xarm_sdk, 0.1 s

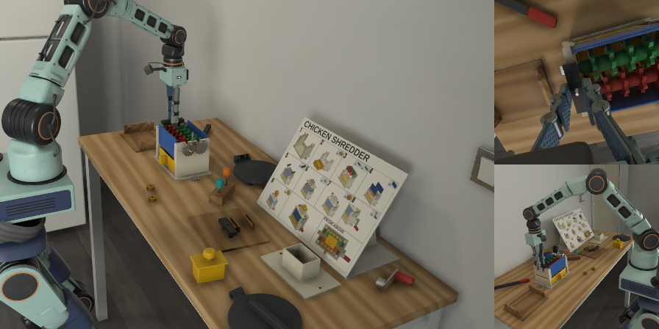R 529 254 155, 1 0 -100, 0 -100 0, 19. Base. Camera -181 -1383 827, 48 77 -43, 86 -50 7
arm.set_servo_cartesian([529.2, 253.8, 154.9, 179.9, -0.4, 0.2])
arm.set_gripper_position(116)
base.move(0.0, 0.0, 0.0)

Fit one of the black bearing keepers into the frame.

arm.set_servo_cartesian([529.2, 253.9, 149.9, 180.0, -0.5, 0.2])
arm.set_gripper_position(0)
